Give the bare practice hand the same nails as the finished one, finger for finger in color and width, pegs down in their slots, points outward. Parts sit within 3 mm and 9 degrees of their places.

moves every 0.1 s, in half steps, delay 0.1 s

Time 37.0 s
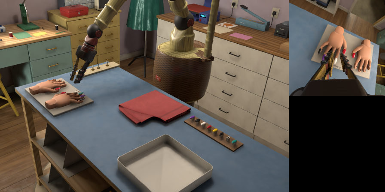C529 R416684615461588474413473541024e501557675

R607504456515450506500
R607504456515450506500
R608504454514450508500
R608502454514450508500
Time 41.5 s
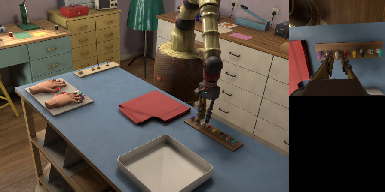C529 R581701551500600499565500424024e572567630

R497518500
R497514500
R497510500
R497508500
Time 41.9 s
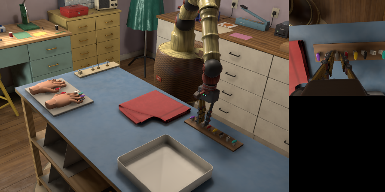C529 R581704551500600499565500424023e572569629

hold
hold
R497502500501500498485
hold
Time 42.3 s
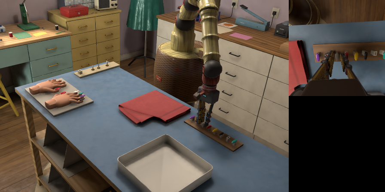C529 R581705551500600499565500424023e572569629

hold
hold
hold
hold
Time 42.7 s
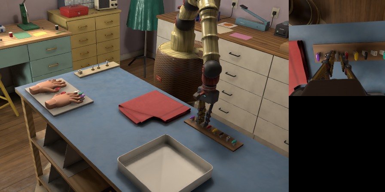C529 R581705551500600500565500424018e572569628

hold
hold
R498502499500500500495
hold
